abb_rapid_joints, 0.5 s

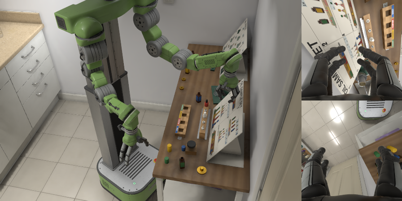R joints 20 -30 75 70 117 152 6, 413 -319 172, 0 0 -100, 0 100 0, 126, tips 18 -74 147, 18 74 147, -18 74 147, -18 -74 147. L joints 1 25 44 50 104 165 109, 611 211 254, 0 0 -100, -99 -11 0, 31, tips 18 23 147, 18 -23 147, -18 -23 147, -18 23 147. Torso joints 805. Base. Camera 1153 -970 1350, -51 55 -66, 77 64 -6
T_ROB_R: MoveAbsJ [20.4,-30.2,74.8,69.8,116.7,151.8,6.4], vmax, fine, tool0;
T_ROB_R: g_MoveTo 126.1;
T_ROB_R: Set_thumb [18.4,-73.8,146.7];
T_ROB_R: Set_index [18.4,73.7,146.7];
T_ROB_R: Set_middle [-18.4,73.7,146.7];
T_ROB_R: Set_ring [-18.4,-73.7,146.7];
T_ROB_L: MoveAbsJ [1.4,25.3,43.6,49.8,104.5,165.4,109.1], vmax, fine, tool0;
T_ROB_L: g_MoveTo 30.9;
T_ROB_L: Set_thumb [18.4,23.5,147.0];
T_ROB_L: Set_index [18.4,-23.5,147.1];
T_ROB_L: Set_middle [-18.4,-23.1,146.6];
T_ROB_L: Set_ring [-18.4,23.1,146.9];
Set_torso [805.5];
Set_base [0.0,0.0,0.0];

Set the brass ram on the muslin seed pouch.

T_ROB_R: MoveAbsJ [20.1,-30.8,75.1,70.2,116.5,152.0,6.4], vmax, fine, tool0;
T_ROB_L: MoveAbsJ [1.7,24.8,44.3,49.8,104.4,165.5,108.7], vmax, fine, tool0;
T_ROB_L: g_MoveTo 30.5;
T_ROB_L: Set_thumb [18.4,23.4,147.1];
T_ROB_L: Set_index [18.4,-23.4,147.1];
T_ROB_L: Set_middle [-18.4,-22.7,147.0];
Set_base [30.8,-119.3,-10.1];
